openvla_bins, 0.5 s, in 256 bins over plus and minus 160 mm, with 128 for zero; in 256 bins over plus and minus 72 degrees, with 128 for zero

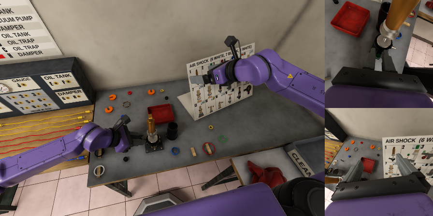R 157 -132 554, -49 -12 87, 79 -49 37, 94. L -93 134 610, 63 20 75, 43 72 -55, 22. Base. Camera 651, 0 -60 -80

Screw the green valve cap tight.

128 128 128 128 128 128 255 128 127 128 129 103 94 60 128 128 128
